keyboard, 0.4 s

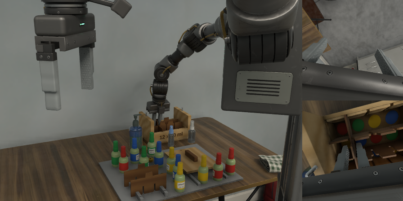R 30 608 1588, -8 98 19, 91 -1 41, 19. L -128 141 511, 0 100 0, -23 0 -97, 110. Base. Camera 1441, 0 29 96, 100 0 0

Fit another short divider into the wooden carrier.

R> r5 z2
